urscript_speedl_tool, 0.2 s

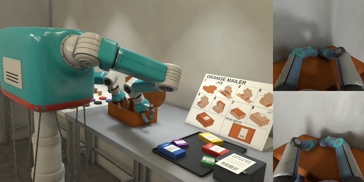R 76 420 1231, 40 87 27, -91 37 18, 11, tips 0 -12 120, 12 0 121, 0 12 120, -12 0 120. L -64 425 1429, 35 89 30, 11 -36 93, 15, tips 0 11 121, 10 0 121, 0 -17 120, -15 0 122. Base. Camera 448, 1 21 98, 100 -4 0

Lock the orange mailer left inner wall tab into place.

speedl(in_tool([0.000, 0.000, 0.000, 0.00, 0.00, 0.00]), a=5) # right
rq_move(254) # right
set_thumb([0.000, 0.000, 0.000]) # right
set_index([0.000, 0.000, 0.000]) # right
set_middle([0.000, 0.000, 0.000]) # right
set_ring([0.000, 0.000, 0.000]) # right
speedl(in_tool([0.002, -0.002, 0.005, 0.00, 0.00, 0.00]), a=5) # left
rq_move(218) # left
set_thumb([0.000, 0.016, 0.001]) # left
set_index([0.021, 0.000, 0.006]) # left
set_middle([0.000, -0.017, 0.001]) # left
set_ring([-0.027, 0.000, 0.006]) # left
set_base([0.000, 0.000, 0.00])
